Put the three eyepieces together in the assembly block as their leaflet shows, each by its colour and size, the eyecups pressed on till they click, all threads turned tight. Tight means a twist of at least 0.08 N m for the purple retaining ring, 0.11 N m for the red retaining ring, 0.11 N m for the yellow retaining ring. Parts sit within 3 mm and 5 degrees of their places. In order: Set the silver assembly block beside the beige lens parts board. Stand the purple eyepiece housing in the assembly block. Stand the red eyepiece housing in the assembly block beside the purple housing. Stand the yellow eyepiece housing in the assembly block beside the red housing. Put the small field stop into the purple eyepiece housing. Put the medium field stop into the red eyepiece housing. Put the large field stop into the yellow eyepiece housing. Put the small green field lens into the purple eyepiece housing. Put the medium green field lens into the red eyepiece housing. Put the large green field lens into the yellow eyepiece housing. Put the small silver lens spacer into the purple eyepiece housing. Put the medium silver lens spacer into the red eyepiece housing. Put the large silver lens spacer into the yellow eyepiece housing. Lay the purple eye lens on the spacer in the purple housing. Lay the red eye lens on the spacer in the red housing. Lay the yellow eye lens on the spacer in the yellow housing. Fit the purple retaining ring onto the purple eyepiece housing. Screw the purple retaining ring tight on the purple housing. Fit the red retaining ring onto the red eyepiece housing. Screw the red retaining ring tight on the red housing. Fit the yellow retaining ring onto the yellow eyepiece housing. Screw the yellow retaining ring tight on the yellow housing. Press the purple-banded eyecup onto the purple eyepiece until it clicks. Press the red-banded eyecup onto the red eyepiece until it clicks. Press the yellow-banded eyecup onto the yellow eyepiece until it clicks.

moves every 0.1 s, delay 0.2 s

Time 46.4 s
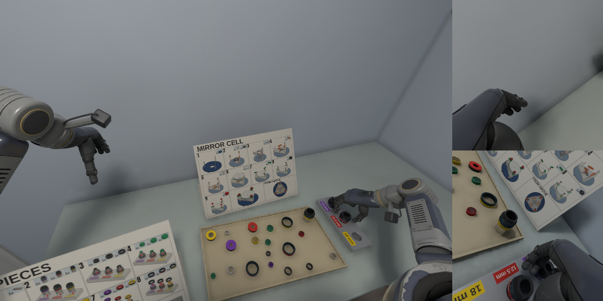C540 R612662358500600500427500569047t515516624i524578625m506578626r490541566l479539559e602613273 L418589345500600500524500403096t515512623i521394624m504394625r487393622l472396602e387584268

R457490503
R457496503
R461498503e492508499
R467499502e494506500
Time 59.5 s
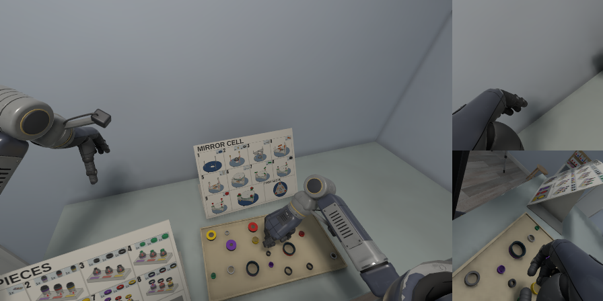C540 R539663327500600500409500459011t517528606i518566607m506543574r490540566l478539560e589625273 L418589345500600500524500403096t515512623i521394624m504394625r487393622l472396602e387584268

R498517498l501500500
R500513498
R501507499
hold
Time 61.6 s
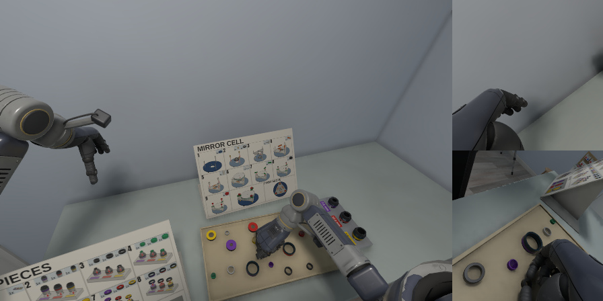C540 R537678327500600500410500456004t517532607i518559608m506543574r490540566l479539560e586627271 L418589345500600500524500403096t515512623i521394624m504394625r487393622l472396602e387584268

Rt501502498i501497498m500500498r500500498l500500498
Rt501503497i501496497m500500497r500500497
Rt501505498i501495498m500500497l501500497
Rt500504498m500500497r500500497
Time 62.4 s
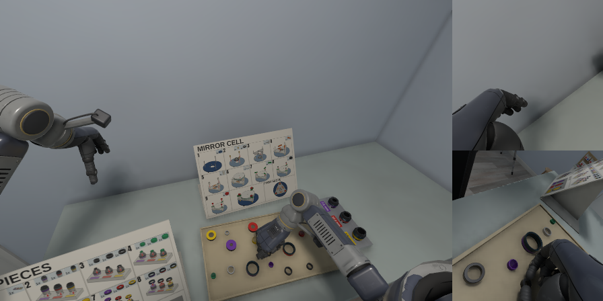C540 R537678327500600500410500456003t518533607i519559608m506543569r490540561l479540555e586627271 L418589345500600500524500403096t515512623i521394624m504394625r487393622l472396602e387584268

R500490499m500500497r500501497l500500498
R501481500
R503474501500501501500m500501498l500501498
R509470505500504501500
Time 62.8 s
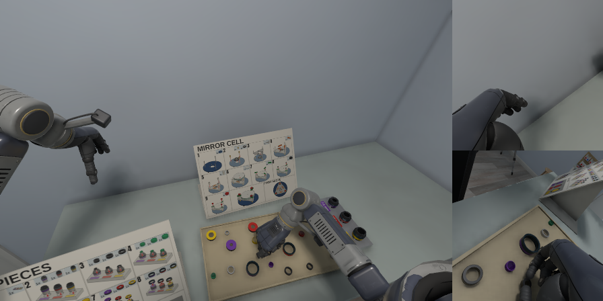C540 R537674327500600500410500456003t518533607i519559608m506543566r490541558l479540553e587627272 L418589345500600500524500403096t515512623i521394624m504394625r487393622l472396602e387584268

R519469511500509500500m500501498r500501499
R528475517500513500500
R535486522500516500500e513490502
R538495524500518500500e512491502
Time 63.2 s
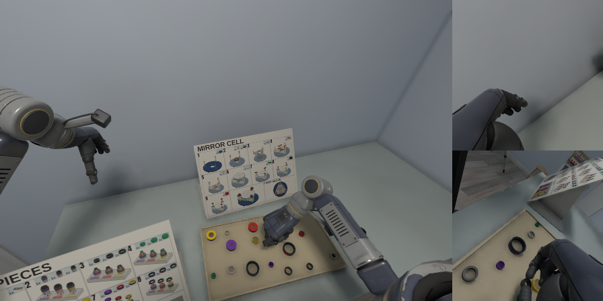C540 R545661332500600500406500467004t518533607i519559608m506545564r490542557l478541552e590624273 L418589345500600500524500403096t515512623i521394624m504394625r487393622l472396602e387584268

R539499524500519500500e509492502
R539500524500519500500e508492503
R539500525500519499500
R539499524501519499500
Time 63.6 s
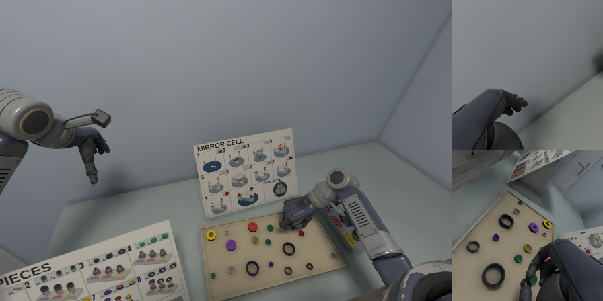C540 R562660343499600500400499495004t518533607i519559608m506545563r490542557l478541552e595620274 L418589345500600500524500403096t515512623i521394624m504394625r487393622l472396602e387584268

R539499524501518499500
R538500524500518500500
R538499525500519500500
R539499525501519499500e508486511
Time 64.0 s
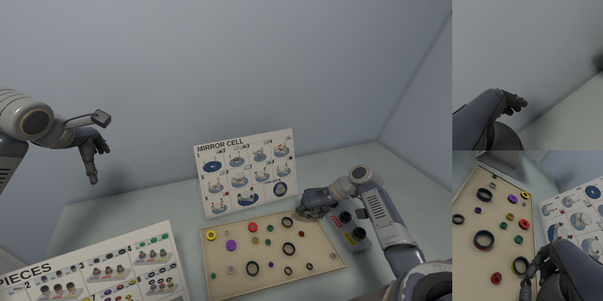C540 R579660355499600500403499523004t518533607i519559608m506545563r490542557l478541551e597616277 L418589345500600500524500403096t515512623i521394624m504394625r487393622l472396602e387584268

R538499524501518499500e508485512
R538500523501518499500e506486515
R537500523500518499500
R534501522500517500500
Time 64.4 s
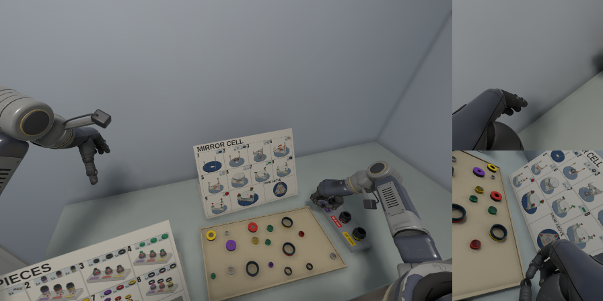C540 R596660366500600500413500550004t518533607i519559608m506545563r490542557l478541551e601610283 L418589345500600500524500403096t515512623i521394624m504394625r487393622l472396602e387584268

R529503519501514500500
R521507513501510499500
R511510506501506499500
R504508502
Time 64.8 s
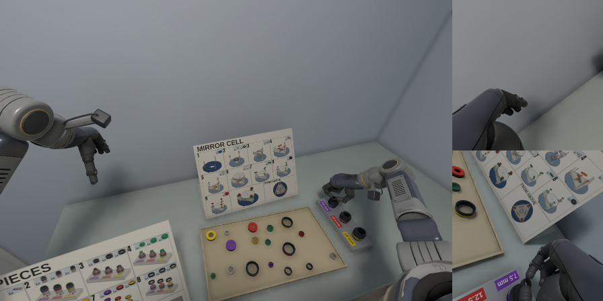C540 R609662375499600500426500567004t518533607i519559608m506545563r490542557l478541551e600604290 L418589345500600500524500403096t515512623i521394624m504394625r487393622l472396602e387584267

R501503500500501499500
R500500499
hold
hold
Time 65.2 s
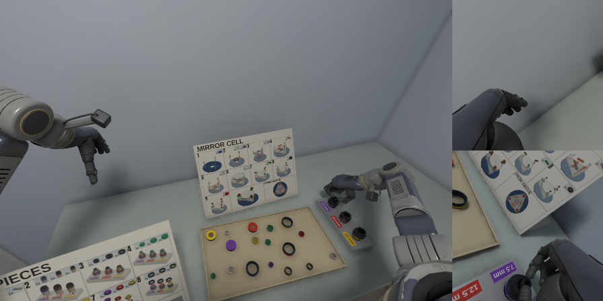C540 R610665376500600500428500569004t518533607i519559608m506545563r490542557l478541551e600604291 L418589345500600500524500403096t515512623i521394624m504394625r487393622l472396602e387584267

hold
hold
R498498499
hold
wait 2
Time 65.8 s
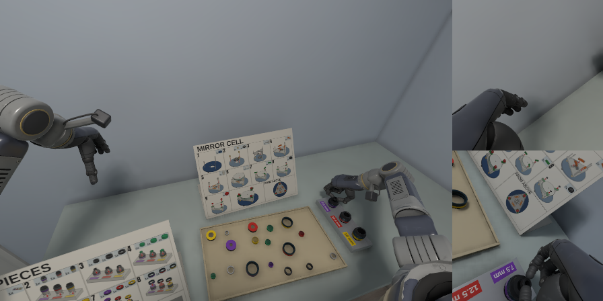C540 R610665376500600500428500569004t518533607i519559608m506545563r490542557l478541551e600604291 L418589345500600500524500403096t515512623i521394624m504394625r487393622l472396602e387584267

R500500498
R500501497
R499501498
R499501498
R499502499
R499504499
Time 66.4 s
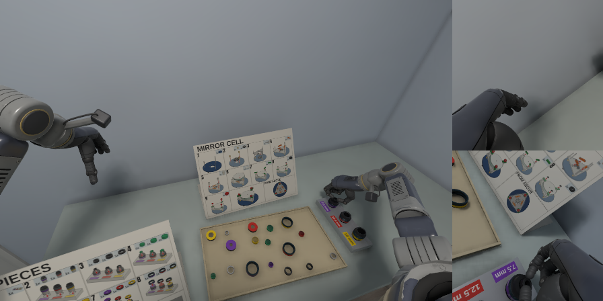C540 R610666375500600500428500569004t518533607i519559608m506545563r490542557l478541551e600605291 L418589345500600500524500403096t515512623i521394624m504394625r487393622l472396602e387584267

R499504499
R499503498
hold
hold
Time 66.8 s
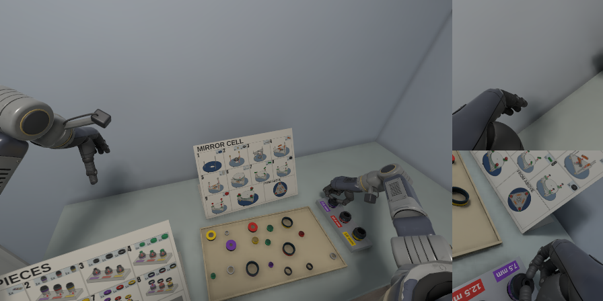C540 R610667375500600500428500569004t518533607i519559608m506545563r490542557l478541551e599605291 L418589345500600500524500403096t515512623i521394624m504394625r487393622l472396602e387584268

Rt499503498i500496498
Rt500501499i500499499
Rt500499500i500501500
Rt500497500i500502500
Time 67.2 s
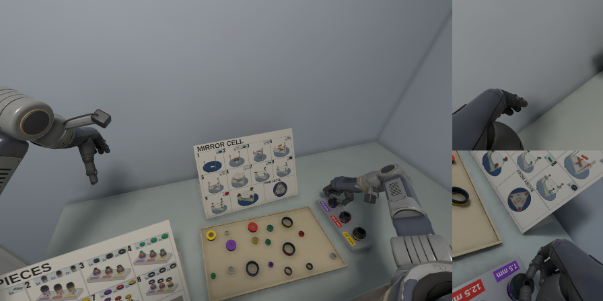C540 R610667375500600500428500569004t518533607i518559608m506545563r490542557l478541551e599605291 L418589345500600500524500403096t515512623i521394624m504394625r487393622l472396602e387584268

Rt500496500i500504500
Rt500495501i499506501
Rt500495501i499507501m500499505r500498503l501498502
R500501498i499506501m500500506r500499506l500498505
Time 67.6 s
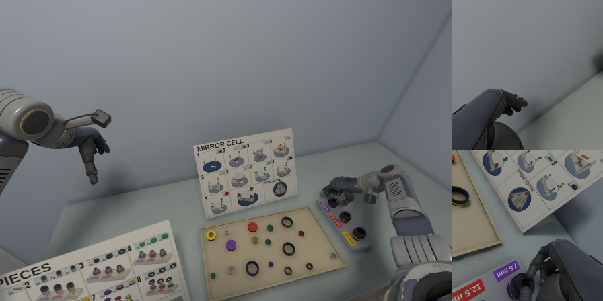C540 R610667375500600500428500569007t518530606i518561607m506545563r490542557l478541551e599605291 L418589345500600500524500403096t515512623i521394624m504394625r487393622l472396602e387584268

Rt500497500i499505501m500500506r500499506l500499505
Ri499502500m500500506l500500503
Rt499498501i500499500m500499505r500500502l501500502
Rr500500502
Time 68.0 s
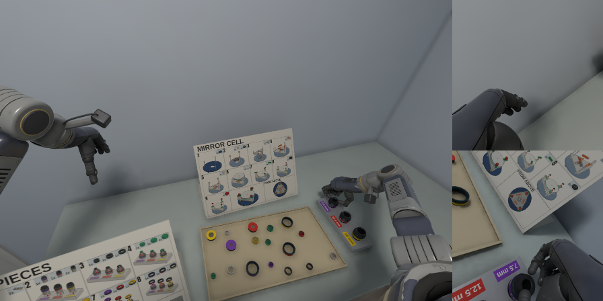C540 R610667375500600500428500569014t518527606i517568608m506544569r490540562l478539556e599605292 L418589345500600500524500403096t515512623i521394624m504394625r487393622l472396602e387584268

Ri500498500m500500502l500500502
R499499498t499496501i500502500r500500502l500500502
R497489498500499500500
R493479497500498500500t500496501
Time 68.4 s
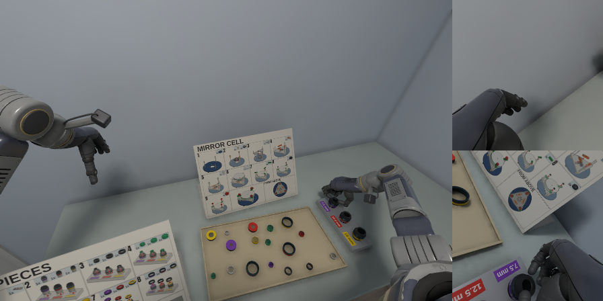C540 R610667375500600500428500569014t517526606i517566608m506543574r490540565l479539558e599605291 L418589345500600500524500403096t515512623i521394624m504394625r487393622l472396602e387584268

R478476494501493500500t501501500
R462479490500488500500e502507489
R452485488500485500500
R449492487500484501500t500502500
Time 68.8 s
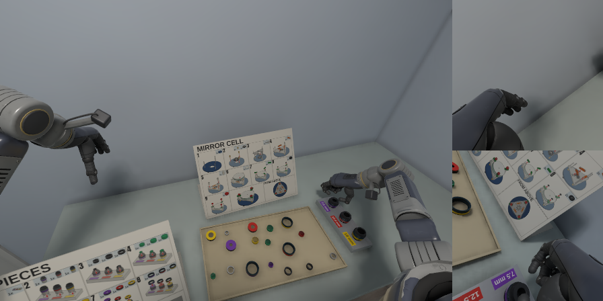C540 R603660374501600501423500563018t517523607i517569608m506544574r490540566l479539559e600607286 L418589345500600500524500403096t515512623i521394624m504394625r487393622l472396602e387584267

R449497486500483501500
R451499483500482500500
R457500477500482500500e495508495
R464499471499482501500
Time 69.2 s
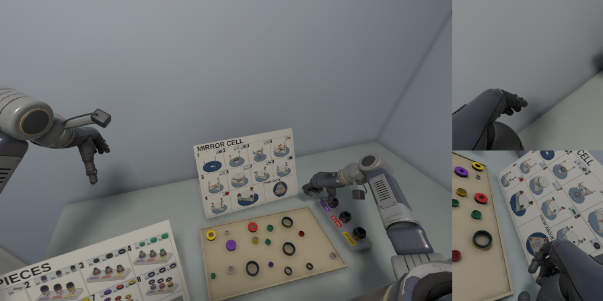C540 R582657368500600501409500542016t517525607i517569608m506544574r490540566l479539559e597613284 L418589345500600500524500403096t515512623i521394624m504394625r487393622l472396602e387584268

R474499464499482501500
R482500458500482501500
R491499453500482500500
R499500449500482500500e501510472
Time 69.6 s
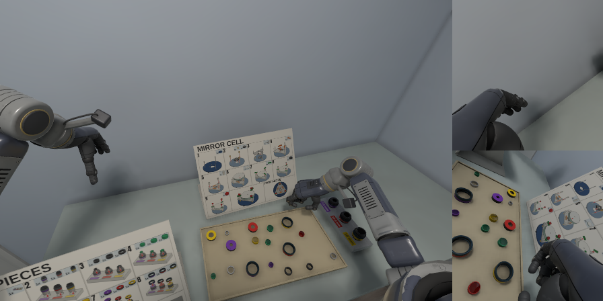C540 R567657354500600500401500515015t517526607i517569608m506544574r490540566l479539559e596618277 L418589345500600500524500403096t515512623i521394624m504394625r487393622l472396602e387584267

R504502447499483501500e500509469
R506505447499484501500e497510469
R506512452499485500500e494511470
R505519460499487500500e492510474
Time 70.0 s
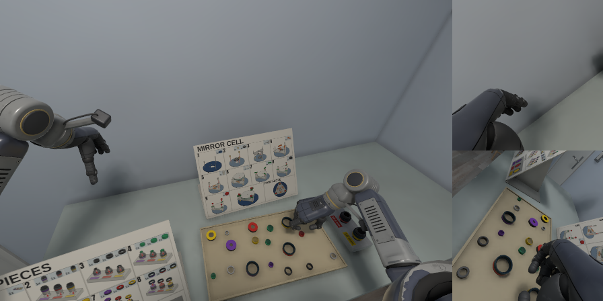C540 R567658332500600501401500489015t517526607i517569608m506544574r490540566l479539559e595623263 L418589345500600500524500403096t515512623i521394624m504394625r487393622l472396602e387584268

R504524473499491500500
R503526484499496500500
R501523492499498500500
R501516497
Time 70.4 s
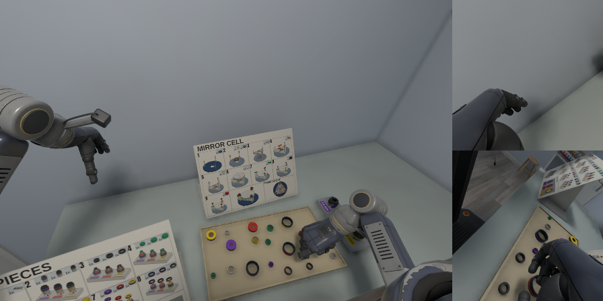C540 R569666318500600501404500473015t517526607i517569608m506544574r490540566l479539559e591627254 L418589345500600500524500403096t515512623i521394624m504394625r487393622l472396602e387584268

R501508499
R500502499
hold
hold
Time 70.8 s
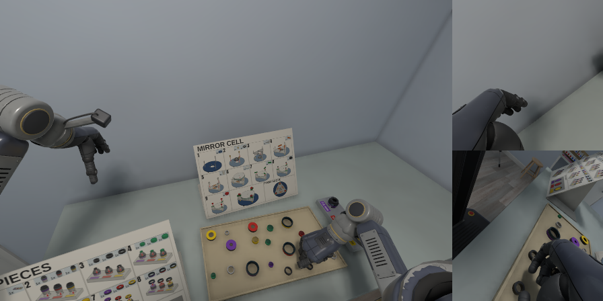C540 R569672317500600500404500471015t517526607i517569608m506544574r490540566l479539559e590628253 L418589345500600500524500403096t515512623i521394624m504394625r487393622l472396602e387584268

hold
hold
R501500500
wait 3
R500506499
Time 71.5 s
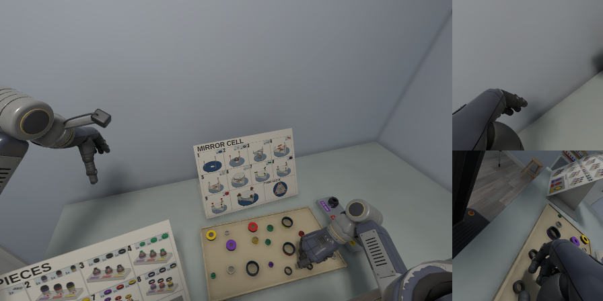C540 R569672317500600500404500472015t517526607i517569608m506544574r490540566l479539559e590627253 L418589345500600500524500403096t515512623i521394624m504394625r487393622l472396602e387584268

R500513499
R500513499
R500509499
R500505499
